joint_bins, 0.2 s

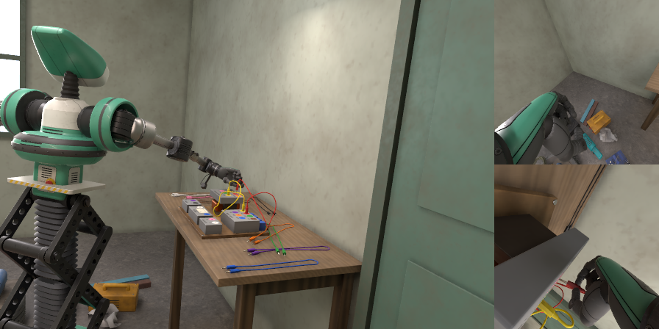R joints 73 27 -87 35 13 -99 19, 537 -514 143, -69 -71 -16, 73 -66 -19, 0, tips 18 36 106, 19 56 108, 6 46 62, -10 43 56, -22 42 51. L joints 117 100 -102 126 79 -63 49, 429 353 278, 8 -29 -95, -97 -25 0, 10, tips 18 -29 106, 18 -64 108, 6 -43 74, -10 -40 66, -21 -39 60. Torso joints 310. Base. Camera -1186 -1089 545, 94 30 -16, 31 -94 9

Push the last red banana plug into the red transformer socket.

128 128 128 128 128 128 128 0 128 128 128 128 128 128 128 128 128 128 128 128 128 128 128 128 128 128 128 128 128 128 27 128 128 128 128 128 128 128 128 128 128 128 128 128 128 128 128 128 128 128
